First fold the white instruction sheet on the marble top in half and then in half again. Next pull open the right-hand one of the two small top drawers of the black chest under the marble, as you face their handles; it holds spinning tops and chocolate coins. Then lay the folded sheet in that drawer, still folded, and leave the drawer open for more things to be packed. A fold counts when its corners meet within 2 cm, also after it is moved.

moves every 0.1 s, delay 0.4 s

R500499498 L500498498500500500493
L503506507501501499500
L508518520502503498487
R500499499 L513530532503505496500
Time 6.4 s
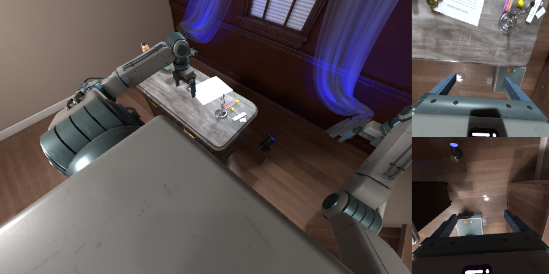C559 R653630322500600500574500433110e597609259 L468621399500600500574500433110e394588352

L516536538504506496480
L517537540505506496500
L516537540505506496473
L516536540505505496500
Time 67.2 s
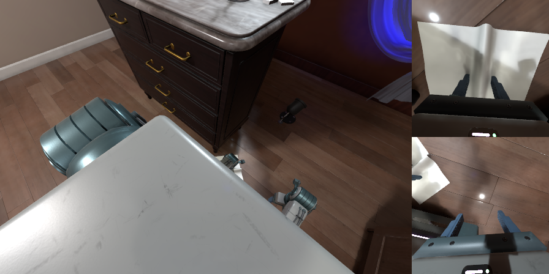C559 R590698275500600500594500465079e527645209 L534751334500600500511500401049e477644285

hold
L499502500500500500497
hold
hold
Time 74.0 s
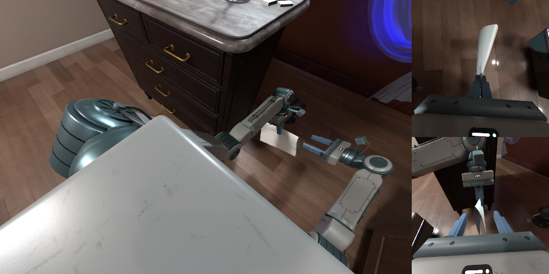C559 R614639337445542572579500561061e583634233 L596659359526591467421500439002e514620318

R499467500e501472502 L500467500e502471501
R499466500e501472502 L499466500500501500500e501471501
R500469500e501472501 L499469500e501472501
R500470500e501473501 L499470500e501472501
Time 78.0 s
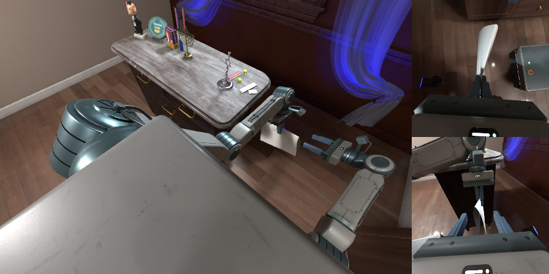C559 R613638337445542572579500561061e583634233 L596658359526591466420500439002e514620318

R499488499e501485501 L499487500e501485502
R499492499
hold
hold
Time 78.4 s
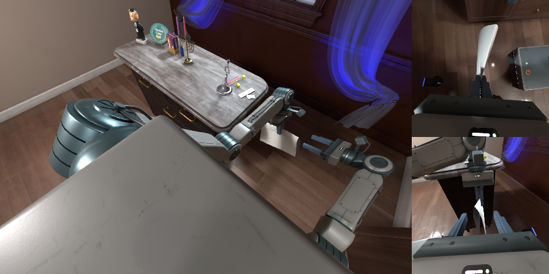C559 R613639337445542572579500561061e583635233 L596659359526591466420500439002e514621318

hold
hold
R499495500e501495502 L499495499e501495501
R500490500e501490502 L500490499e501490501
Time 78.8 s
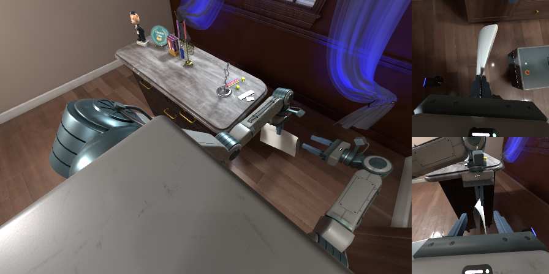C559 R613639337445542572579500561061e582634233 L596660359526591466420500439002e514620318

R500483500e501483502 L500483499e501483501
R499477500e501478502 L499476500e501477502
R499470499e501474502 L499470500e501474502
R499466499e502473502 L499466500e501472502
R499468499e502473502 L499468500e501472502
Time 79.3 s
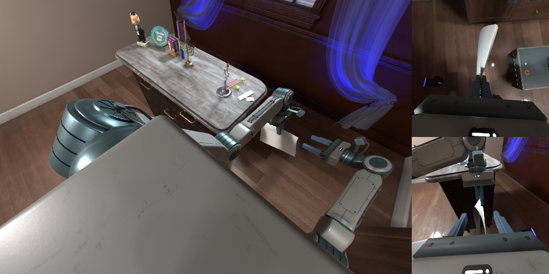C559 R613639337445542572579500561061e582634233 L596660359526591466420500439002e514620318

R499471500e501473502 L499470499e501473501
R499472500e501473502 L499472499e501473501
R499473500e501473502 L499474499e501473501
R499472500e501473502 L499473500e501473502
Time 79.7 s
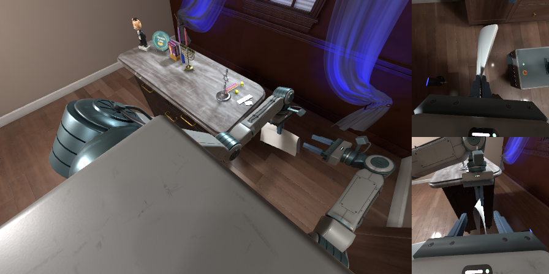C559 R613638337445542572579500561061e583634233 L596658359526591466421500439002e514620318

R499474499e501473502 L499474500e501473502
R499473499e501473502 L499472500e501473502
R499474499e501473501 L499474500e500473501
R499473500e501473502 L499473500e501473501
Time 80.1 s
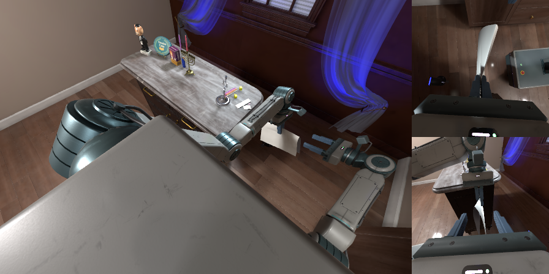C559 R613637337445542572579500561061e583635233 L596658359526591466420500439002e514621318

R499473500e501473502 L499473499e501473501
R498473500e501473502 L499473499e501473501
R498473500e501473502 L499473499e501473501
R499473499e501473502 L499474500e500473502
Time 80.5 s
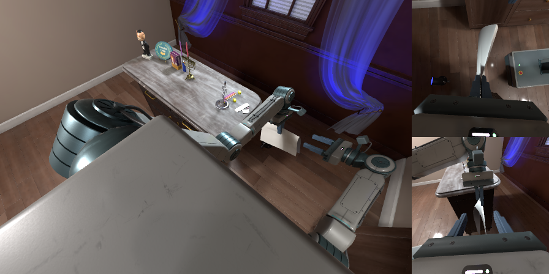C559 R613638337445542572579500561061e583635233 L596658359526591466420500439002e514621318

R499473499e501473502 L498473500e501473502
R499473499e501473501 L498473500e500473502
R499475500e501473502 L499474499e500473501
R499479500e500473501 L499479499e500473501
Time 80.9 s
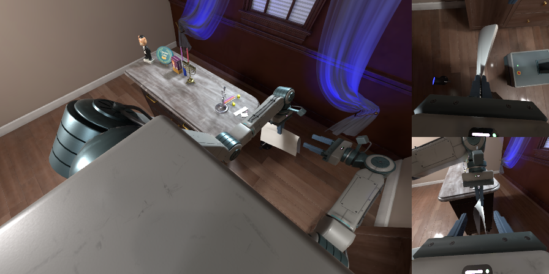C559 R613638337445542572579500561061e583635233 L596658359526591466420500439002e514621317

R499485500e500479501 L499485499e500479501
R499491499
L499496500
hold
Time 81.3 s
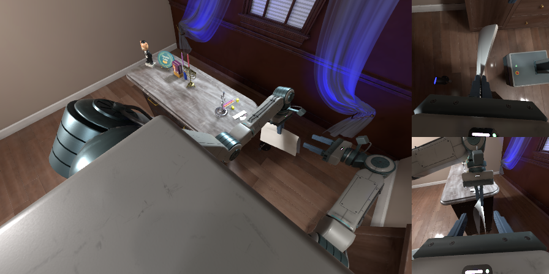C559 R613638337445542572579500561061e583635233 L596658359526591466420500439002e514621318

hold
hold
hold
R490503509
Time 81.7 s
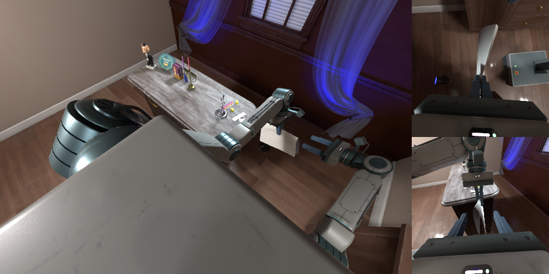C559 R613639337445542572579500561061e582634233 L596660359526591466420500439002e514620318

R482508518
R475513526
R472513528
R472514528
R473513527500500499493
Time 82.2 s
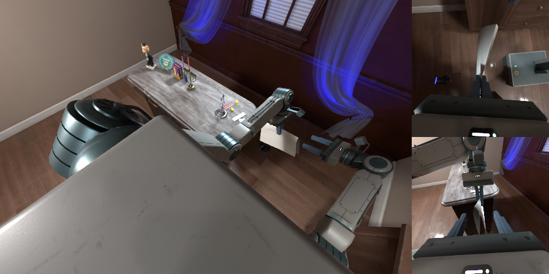C559 R613640337445542572579500561061e582634233 L596659359526591466420500439002e514620318

R477512523
R482509519500500500479
R490505512
R496501506500500500486
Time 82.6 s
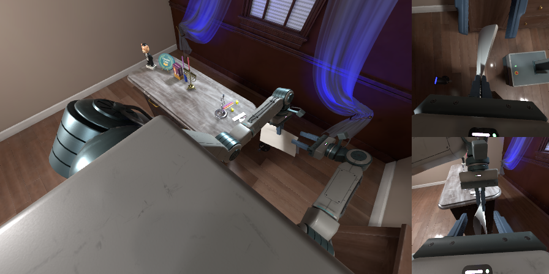C559 R606644345444542572579500561061e575634239 L596659359526591466420500439002e514620317

R501499503
R502499501500500500486
R502499501
R501499501
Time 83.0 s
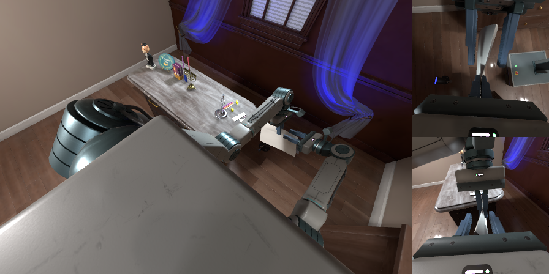C559 R598648353444542572579500561040e570633245 L596659359526591466420500439002e514620317

hold
R500498500
hold
R499498499500500500494
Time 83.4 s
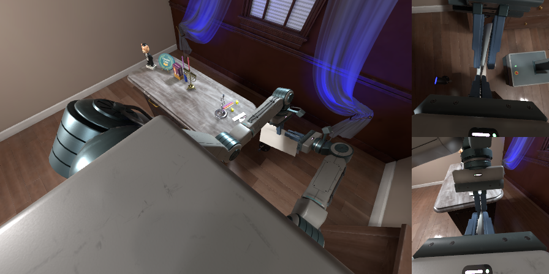C559 R599649354444542572579500561012e571633246 L596659359526591466420500439002e514620317

R499498499500500500494
R499498499500500500494
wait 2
R499499499500500499495
hold
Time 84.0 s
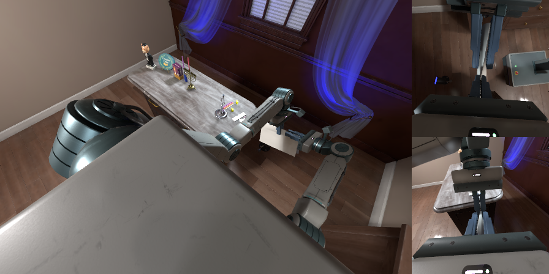C559 R599649355444542572579500561012e571632246 L596659359526591466420500439002e514620317

hold
R499498499500500500500
hold
hold
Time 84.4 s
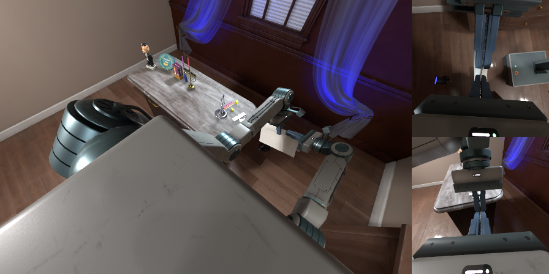C559 R599649354445542572579500561002e571632246 L596659359526591466420500439002e514620317

hold
hold
hold
hold
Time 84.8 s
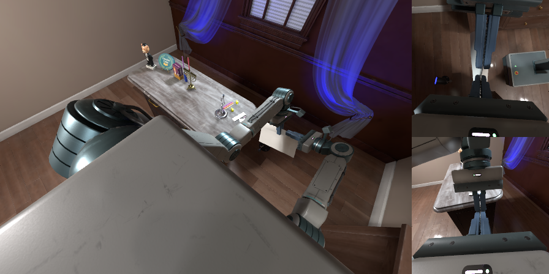C559 R599649354445542572579500561002e571632246 L596659359526591466420500439002e514620317

hold
hold
hold
hold
R499498499500500500528
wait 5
R501498497500500500510
R509492487
